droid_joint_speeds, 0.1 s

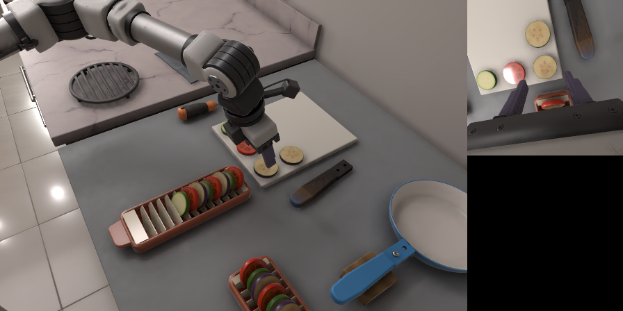R joints 6 99 90 86 98 84 -71, 682 -457 88, 30 -12 -95, -37 -93 0, 61. Torso joints 633. Base. Camera 258 -687 593, 55 38 -74, 60 -80 3

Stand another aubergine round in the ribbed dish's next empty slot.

[0.53, -0.15, 0.02, -1.45, -0.29, 0.10, 0.95, 0.44, 0.000, 0.000, 0.000, 0.00]
